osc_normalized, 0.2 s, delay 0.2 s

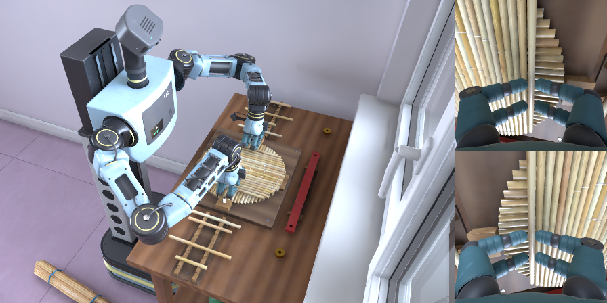R 402 -68 19, 0 18 -98, 0 98 18, 9, tips 19 -12 109, 19 12 109, -19 12 109, -19 -12 108. L 403 134 20, 0 -18 -98, 0 98 -18, 8, tips 19 12 109, 19 -12 109, -19 -13 109, -19 12 109. Base. Camera 711 -888 1048, -26 66 -70, 93 37 1

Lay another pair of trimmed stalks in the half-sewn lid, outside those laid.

[-0.013, -0.252, 0.057, -0.049, 0.001, -0.002, 0.85, 0.000, 0.000, 0.000, 0.000, 0.000, 0.000, 0.000, 0.000, 0.000, 0.000, 0.000, 0.000, -0.009, 0.253, 0.056, 0.045, -0.003, 0.001, 0.85, 0.000, 0.000, 0.000, 0.000, 0.000, 0.000, 0.000, 0.000, 0.000, 0.000, 0.000, 0.000, 0.000, 0.000, 0.000]
